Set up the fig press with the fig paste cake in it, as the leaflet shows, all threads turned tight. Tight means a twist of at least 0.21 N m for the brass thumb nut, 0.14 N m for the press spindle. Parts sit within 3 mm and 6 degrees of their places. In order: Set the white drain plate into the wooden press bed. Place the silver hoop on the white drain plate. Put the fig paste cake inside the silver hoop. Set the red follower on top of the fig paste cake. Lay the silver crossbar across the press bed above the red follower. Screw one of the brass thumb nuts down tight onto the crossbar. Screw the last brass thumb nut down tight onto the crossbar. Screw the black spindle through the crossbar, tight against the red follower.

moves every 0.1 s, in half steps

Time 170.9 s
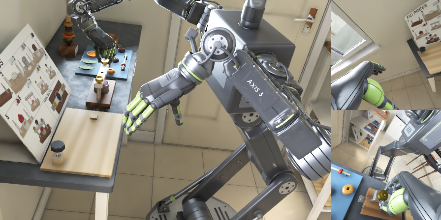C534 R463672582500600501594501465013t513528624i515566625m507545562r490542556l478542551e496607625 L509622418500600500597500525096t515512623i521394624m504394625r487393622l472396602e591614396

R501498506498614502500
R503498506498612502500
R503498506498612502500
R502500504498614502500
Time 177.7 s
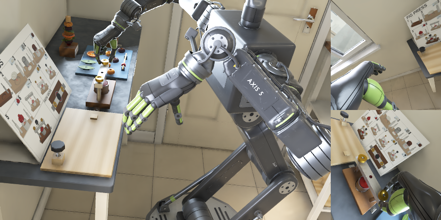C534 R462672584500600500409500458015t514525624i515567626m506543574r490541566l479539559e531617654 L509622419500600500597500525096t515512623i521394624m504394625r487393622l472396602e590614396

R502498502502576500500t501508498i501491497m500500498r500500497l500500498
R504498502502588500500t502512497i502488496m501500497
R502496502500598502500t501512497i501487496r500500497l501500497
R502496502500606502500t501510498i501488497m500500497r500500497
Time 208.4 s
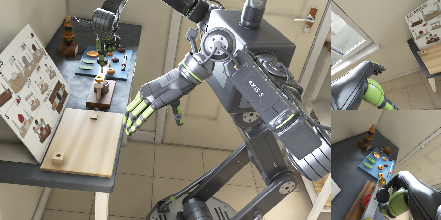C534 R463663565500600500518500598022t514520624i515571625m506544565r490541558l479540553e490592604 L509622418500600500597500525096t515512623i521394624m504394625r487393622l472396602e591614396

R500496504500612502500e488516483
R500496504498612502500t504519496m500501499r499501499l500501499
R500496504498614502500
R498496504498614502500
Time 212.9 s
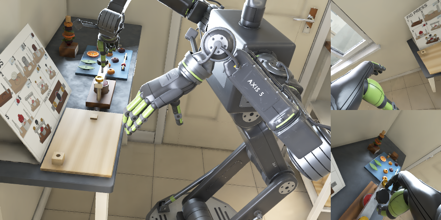C534 R463663566500600499478501598031t515515624i515579625m506543574r490540566l479539559e491595609 L509622419500600500597500525096t515512623i521394624m504394625r487393622l472396602e591614396

R500498504500392498500
R502500504500392498500e538498569
R502500504500392500500
R500500502500392500500
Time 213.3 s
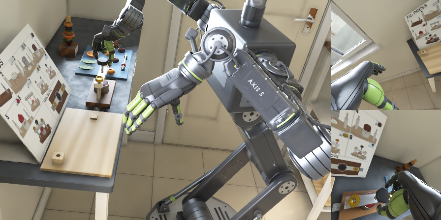C534 R463664566500600500413500550031t515515624i515579625m506543574r490540566l479539559e499595624 L509622419500600500597500525096t515512623i521394624m504394625r487393622l472396602e591614396

R500500502500392498500
R500500502500396498500
R500500502498400498500e570536570
R500500500498406498500
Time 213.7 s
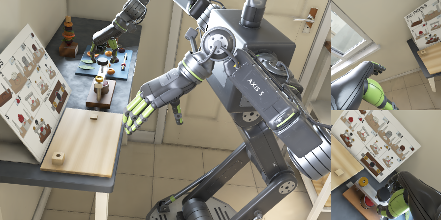C534 R463664566501600501404501474031t515515624i515579625m506543574r490540566l479539559e513603642 L509622419500600500597500525096t515512623i521394624m504394625r487393622l472396602e591614396

R500498500498416498500
R498498500498424498500
R498498500498450500500
R500498502500480502500
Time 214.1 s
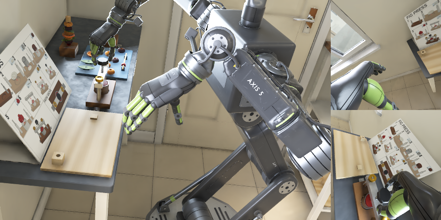C534 R462664566500600500424501435031t515515624i515579625m506543574r490540566l479539559e519607647 L509622419500600500597500525096t515512623i521394624m504394625r487393622l472396602e590614396

hold
hold
Rt500504500i500496500
R500498502500502500500t500505500i500495500
R500498502500506500500t500505500i500495500
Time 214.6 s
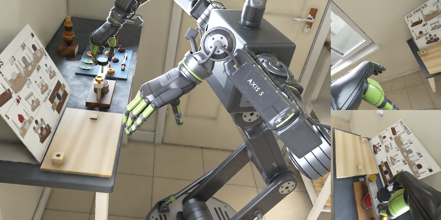C534 R462663566500600501425500434027t515518625i515576625m506543574r490540566l479539559e519607647 L509622419500600500597500525096t515512623i521394624m504394625r487393622l472396602e590614396

R502498500500514500500t500504500i500495500
R504498502500534500500t500504500i500500499
R504500502500556500500t500500499i500499500
R504498502500578502500t501506499i501492499m500500499r500500499e466492475
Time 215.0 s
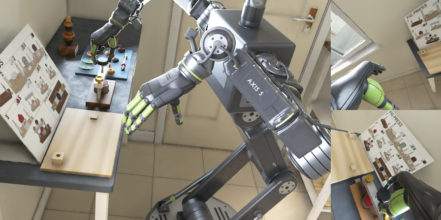C534 R462664566501600501411501454024t515521624i515576625m506543574r490540566l479539559e517606646 L509622419500600500597500525096t515512623i521394624m504394625r487393622l472396602e590614396

R502498502500592502500t501512498i501485498m500500497r500500497l500500498
R502498502500602502500t501516497i502481496l501500497
R502498502500608502500m500500497r500500497
R502496502500610502500t501517496i502482496m500500497r500500497l501501497e426470408
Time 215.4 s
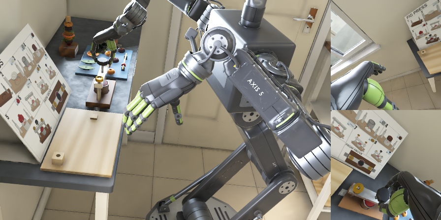C534 R463664566501600500401501517021t515522624i515573625m506543572r490540563l479539557e504602634 L509622419500600500597500525096t515512623i521394624m504394625r487393622l472396602e590614396

R502496502500612502500t502518496m500500497r500500497
R502496502502612502500m500500497r500500497l500500498e446470406
R502496504502612502500t502518496m500500497r500500497l500500498e462454407
R500496504502612502500e475456416
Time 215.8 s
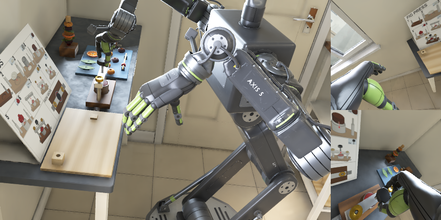C534 R463664566501600500456501590021t514521624i515572625m506544568r490540559l479539554e493595613 L509622419500600500597500525096t515512623i521394624m504394625r487393622l472396602e591614396

R500494504500614502500m500500497r500501498l500501498
R500496504500614502500e482506457
R500496504500612502500
R500496504500612502500t504518496i502484496m500501498r499501499l500501499
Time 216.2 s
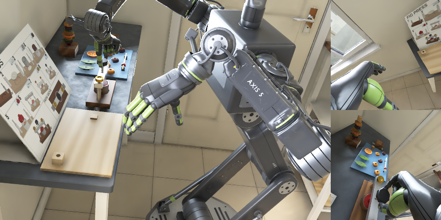C534 R463664565500600500528500596022t513521624i515572625m506544565r491541558l479540552e489594603 L509622418500600500597500525096t515512623i521394624m504394625r487393622l472396602e590614396

R500496504498612502500
R500496504498612502500e499514514
R500496504498614502500r500501499l500501499
R500498504498614502500
